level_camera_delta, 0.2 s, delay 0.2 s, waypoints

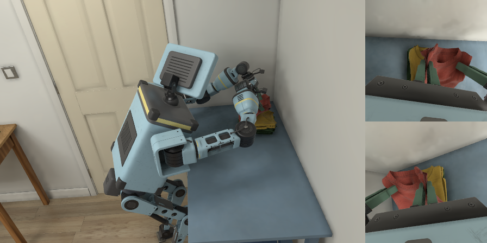R 343 989 1478, 54 81 21, 0 25 -97, 7. L 359 991 1592, 45 81 -38, -31 -26 -92, 7. Base. Camera 1157, -6 57 82, 99 11 0

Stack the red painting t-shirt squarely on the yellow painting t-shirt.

R509512498501499502499 L508512499501499503501 B500500500
